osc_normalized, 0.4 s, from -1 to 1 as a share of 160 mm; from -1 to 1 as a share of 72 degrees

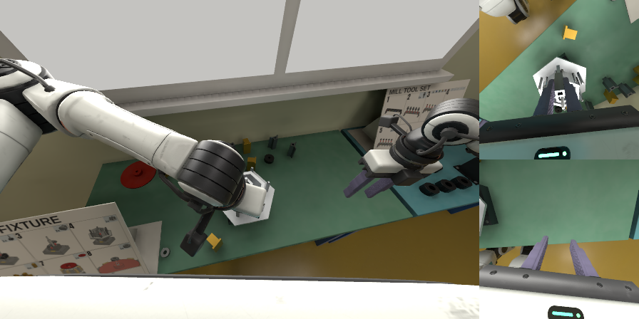R 362 -344 174, 1 0 -100, 0 -100 0, 52. L 310 12 197, 25 -8 -96, 30 95 0, 21. Base. Head 1 52. Camera 145 1 601, 62 1 -79, 2 -100 0

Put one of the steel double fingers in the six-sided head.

[0.000, 0.000, 0.000, 0.000, 0.000, 0.000, 0.19, -0.003, -0.001, -0.165, 0.001, -0.005, 0.000, 1.00, 0.000, 0.000, 0.000, 0.000, 0.000]
